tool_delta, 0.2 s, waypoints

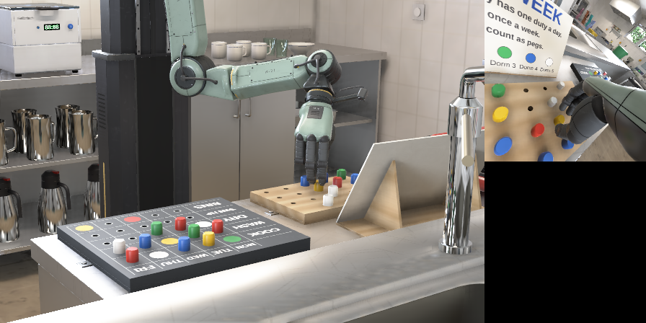R 181 474 1789, 0 100 0, -27 0 -96, 30, tips 19 32 149, 31 81 150, 8 81 149, -13 49 80. Camera 511, 0 24 97, 100 -1 0

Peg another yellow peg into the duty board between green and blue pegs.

R499500515500500500489t500506500i500494500m500494500r500500500
